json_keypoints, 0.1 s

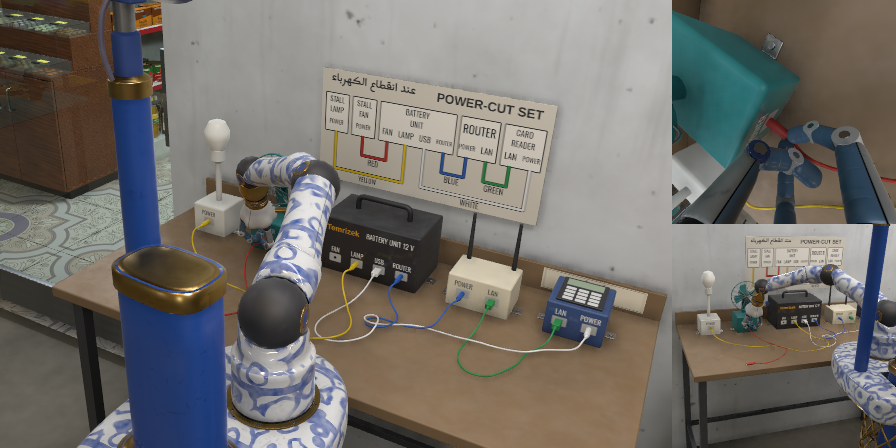R 609 434 44, 37 16 -92, -92 -4 -38, 18, tips 0 28 102, 9 8 136, -8 7 136. Base. Camera -720 -561 894, 78 45 -43, 52 -85 4
{"arm": {"points": [564.0, 414.9, 153.7, 626.1, 434.5, 51.1, 591.0, 432.9, 36.6], "thumb": [0.0, 27.9, 102.0], "index": [9.1, 7.9, 136.2], "middle": [-8.2, 7.4, 136.4]}, "base": [0.0, 0.0, 0.000]}

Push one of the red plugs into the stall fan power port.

{"arm": {"points": [559.3, 413.2, 151.1, 613.9, 432.5, 45.5, 595.3, 431.7, 37.6], "thumb": [0.0, 28.0, 102.0], "index": [-1.9, -1.3, 127.9], "middle": [2.0, -0.5, 128.0]}, "base": [0.2, 0.0, 0.000]}
